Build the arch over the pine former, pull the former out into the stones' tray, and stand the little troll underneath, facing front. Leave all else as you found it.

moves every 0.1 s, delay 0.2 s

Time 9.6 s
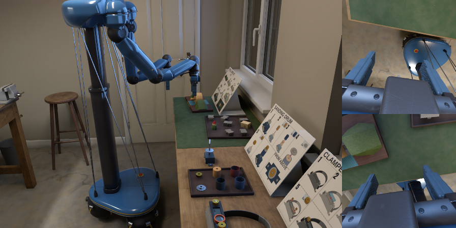C521 R535648724500600500501500400094e472603678 L488657795500600500501500400094e425623752

hold
R500503500 L500503500
R500510500e500509500 L500510500e500509500
R499517500e500518500 L500517500e500518500
R500522500e500522500 L500522500e500522500
R500521500e500521500 L500521500e500521500
R500516500e500520500 L500516500e501520500
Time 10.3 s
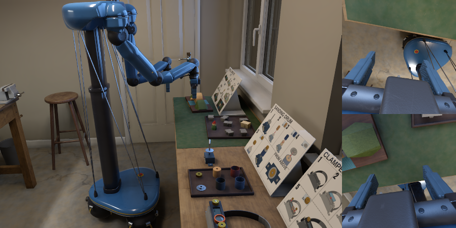C521 R535654724500600500501500400094e471606678 L488662795500600500501500400094e425626752

R500507500e500512500 L500507500e501512501
R500501500
hold
hold
hold
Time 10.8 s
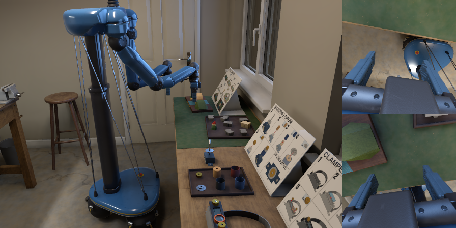C521 R535660724500600500501500400094e472614678 L488668795500600500501500400094e425634752

R501501488500503500500 L508500491499503498475
R503502473499506499500 L518500481498505496500
R505502459499508498500 L527500470497508494500
R507502451499510498500 L533499464496510492500
R507503446499511498500 L537499461495510491500
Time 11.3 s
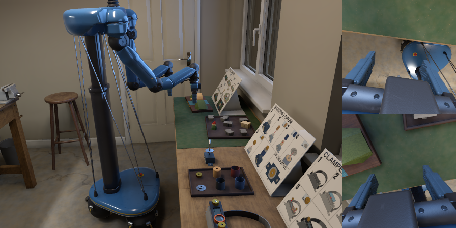C521 R536660717501600499495499400094e471616675 L493668789504600498496498400090e425634752

R507503445499511497500 L538500459494510490500
R505503446499511497500 L538500459494509490500
R503503446498511498500 L538500460495509491500
R499503446498512498500 L538500460495509491500
R494502446498512498500 L538500459494508490500
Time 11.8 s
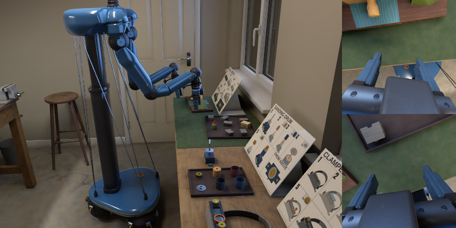C521 R539662687505600497474499403094e465624661 L513668767518597487476491403069e428634753

R488502447498512499500 L537499459494507490500
R482503448498512499500 L537499459494507490500
R476503450498511499500 L537500459495507490500
R472502452497511499500 L537500459495507490500
R470502454497511499500 L538500460495507491500
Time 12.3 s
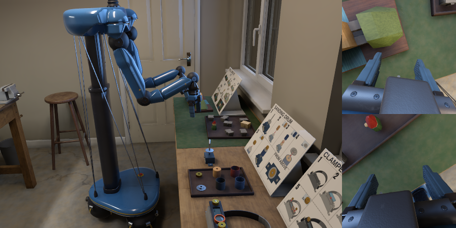C521 R532663658507600493453497412094e455629650 L533669744531591474460487409069e436633753

R469502455498511499500 L539501461496507491500
R469502455498510500500 L538502462497507490500
R468502455497510500500 L538503462498508491500
R468502455497511499500 L539505463499507492500
R469502455497511499500 L540506464500507492500
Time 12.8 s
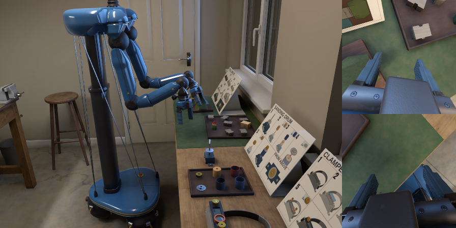C521 R515664633507599488436495423094e437633644 L553670722541583462446489416069e448631750

R469502455497511499500 L539507466501507492500
R468503455497511499500 L536507469502506493500
R468503455497510499500 L529506476502505494500
R469502455497510498500 L522504483501504496500
R469501454497511498500 L512502491
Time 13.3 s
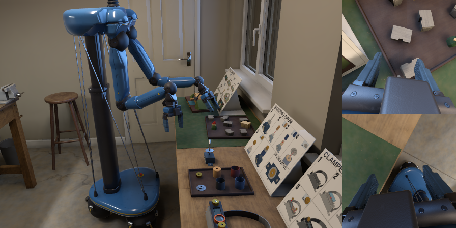C521 R497665609506598483422494438094e423634645 L573674703546578458435497424069e466624744

R468501454497511499500
R468502455497510498500 L500500501500500499500
R468502455497510498500
R467503456497511499500
R465503457497511499500
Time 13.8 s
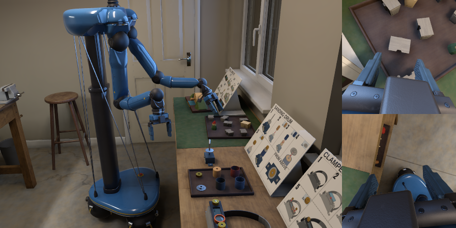C521 R479666584506597478411495455094e419634649 L577675699548577457433500426069e471621742

R462503459496512498500
R460504461495512498500
R457504465495512499500
R455504468495512499500
R453505470495513499500
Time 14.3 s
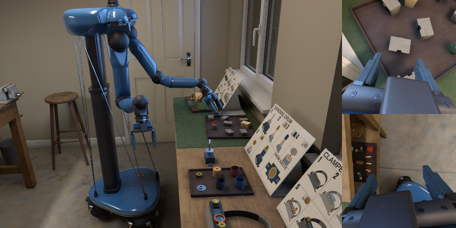C521 R457669563504596471403497476094e423634650 L577675699548576457433500426069e471621742

R451506472494513499500
R452506474494512498500
R455505477494511498500
R463504481495510499500
R473503486497507499500
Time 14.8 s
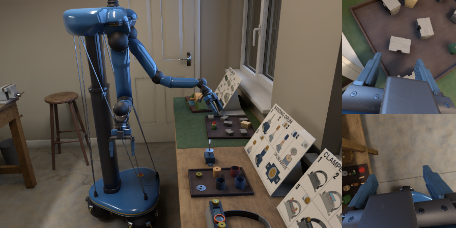C521 R431671548499592462400499499094e425634649 L577675699548576457433500426069e471621742

R485501492498504500500
hold
R500500499
hold
L500500500
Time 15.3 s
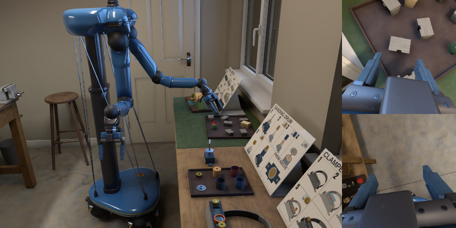C521 R421672544497591458400500508094e426634647 L577675699548576457433500426069e471621742

L503504497
L506509494
L509513492
L511516492
L511515491
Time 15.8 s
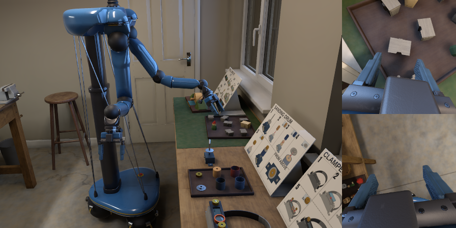C521 R421672544496591458400500508094e426634647 L579678698548576457433500426069e473619741

L509513492501500500500
L507510494
L505507495
L502504498
hold
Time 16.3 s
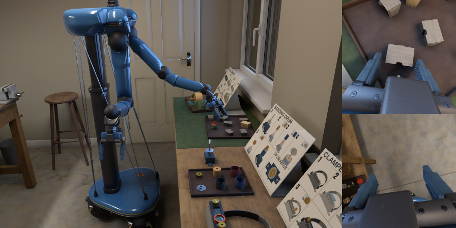C521 R421672544496591458400500508094e426634647 L584685693548577457433500426069e483612737

hold
L500499500500499500460
L500500500500499500460
L500500500500500500460
hold
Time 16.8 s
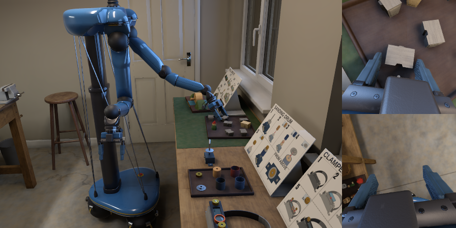C521 R421672544496591458400500508094e426634647 L584686693548577458434500425069e484610736

L500499500500500500460
L500500500500500500490
L499500500500500500490
L499500500500500500490
L500500500
hold
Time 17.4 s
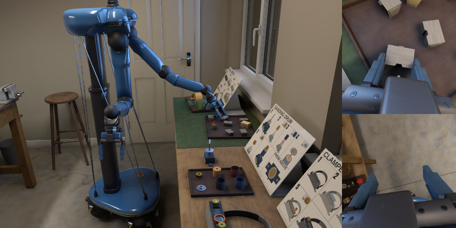C521 R421672544496591458400500508094e426634647 L584686693548577458434500425053e484610736

hold
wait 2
L499488501
L498476504498498501500
L494471511495494504500
L490472519492490507500
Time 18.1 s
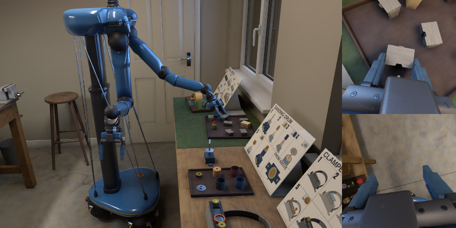C521 R421673544496591458400500508094e426634647 L584682693548577458434500425053e483611737

L488478522490488509500
L488485523489487509500
L489489524489487509500
L489489525489487509500
L489488526490487510500
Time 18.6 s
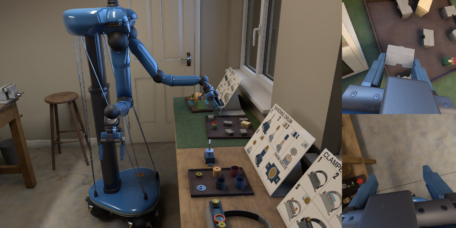C521 R421672544496591458400500508094e426634647 L579670704546576455452479415053e474619743

L489488528490487511500
L489487529490488511500
L489488530491488511500
L490488531491487511500
L490487532491487512500
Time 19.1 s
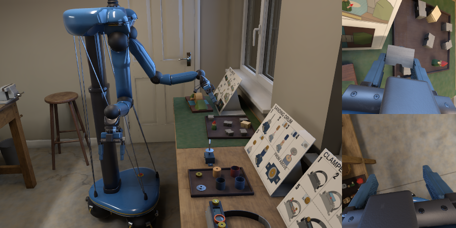C521 R421672544496591458400500508094e426634647 L573664720542576451481455413053e468623750

L490487533491488512500
L490486534492488512500
L490486534492488513500
L490486534492488513500
L491486534492488513500
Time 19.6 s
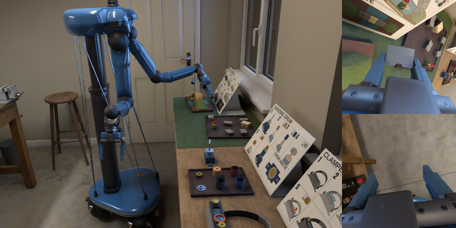C521 R421672544496591458400500508094e426634647 L567656738537577449513441420053e467623757

L491487535493488513500
L490487534493487513500
L490486534493487513500
L490488533493488513500
L490491531494488513500
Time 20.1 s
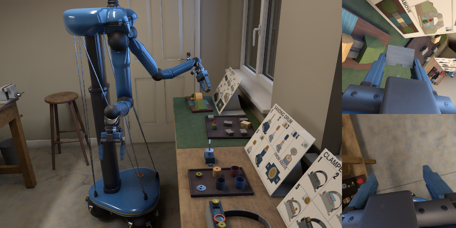C521 R421672544496591458400500508094e426634647 L562649757530578446546438437053e470621765

L490495529494487514500
L491498527494487514500
L491500526495488514500
L490502524495488514500
L490504523496487514500
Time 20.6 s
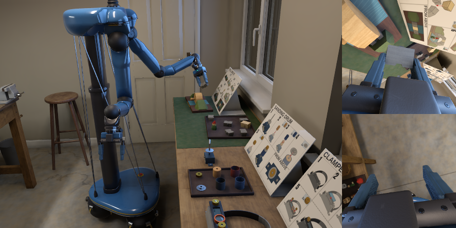C521 R421672544496591458400500508094e426634647 L557646774523579443574448458053e473617774

L491506521496487514500
L491507520496488514500
L490510519496488514500
L490511519497487514500
L491512518497487514500
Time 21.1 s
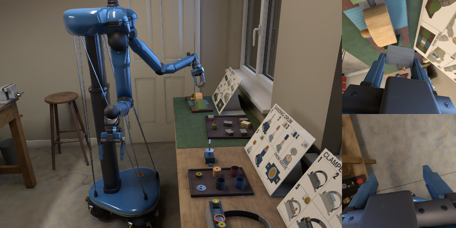C521 R421672544496591458400500508094e426634647 L552649786515579441593469482053e475614780

L491513516497488514500
L491513515498489514500
L493511512499491511500
L495508508499493508500
L497504504500496504500
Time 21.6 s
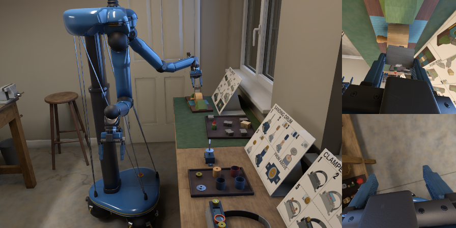C521 R421672544496591458400500508094e426634647 L548656795507579440600494505053e476610786

hold
hold
hold
L500510500500500501500
L499520500
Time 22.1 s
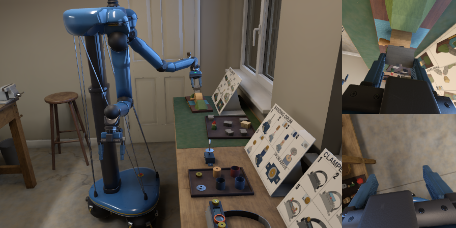C521 R421672544496591458400500508094e426634647 L547658796507580440599499510053e477609787

L499525500
L500526501
L500522501
L500516502
L499511502
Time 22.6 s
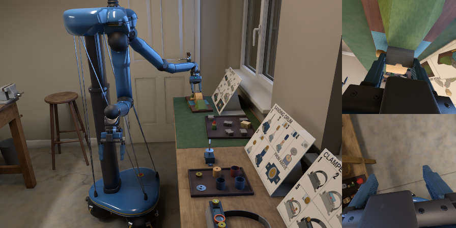C521 R421672544496591458400500508094e426634647 L547669796506579440600501510053e478608788

L499507501
L500503501500499500500
L500501500
hold
hold
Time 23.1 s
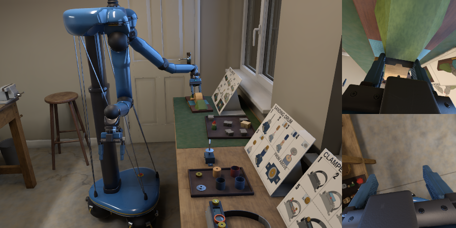C521 R421673544496591458400500508094e426634647 L546674797506580440599500511053e479606789

L500501500500500500513
hold
hold
hold
L500500500
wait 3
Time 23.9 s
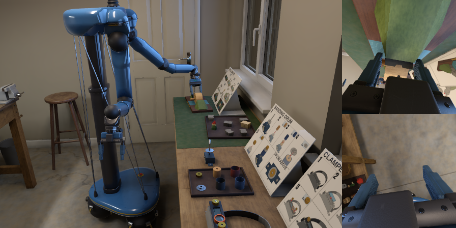C521 R421672544496591458400500508094e426634647 L546674797506580440599500511066e479606789

L498489506501500499500
L495480511501500498500
L491478508503500496500
L486479500504499493500
L484479496505499492500
L481480492506499491500
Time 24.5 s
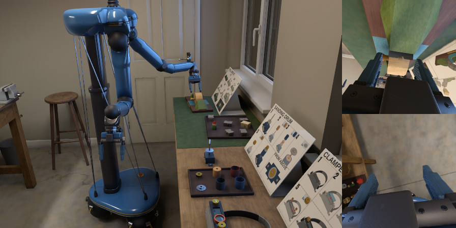C521 R421672544496591458400500508094e426634647 L545667800509581442599497511066e475610788

L478480487507499488500
L477481485508500488503
L481484487507500490500
L487490491504500493500
L494496495
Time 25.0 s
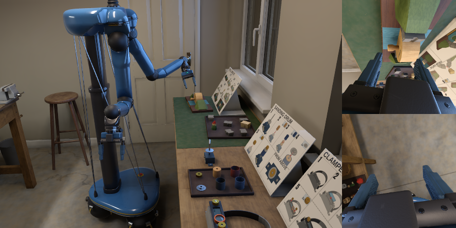C521 R421672544496591458400500508094e426634647 L534656796527584453596476511066e456625776

L499499499500500499500
hold
hold
hold
hold
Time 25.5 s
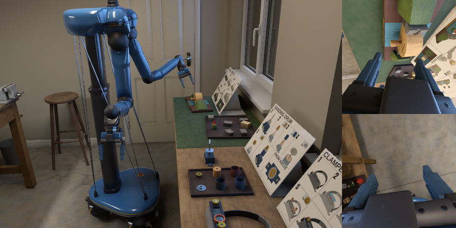C521 R421672544496591458400500508094e426634647 L530653793533584456594469510069e451628772

B501498499
B505493496
B511484492
B516475488
B521466484
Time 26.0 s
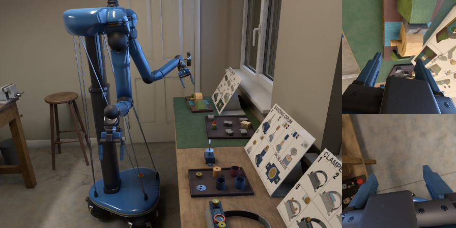C521 R421672543496590458400500509094e426634646 L531653792532584456594468510069e452628771

B526459480
B530453477
B533449475
B534446474
B535445473
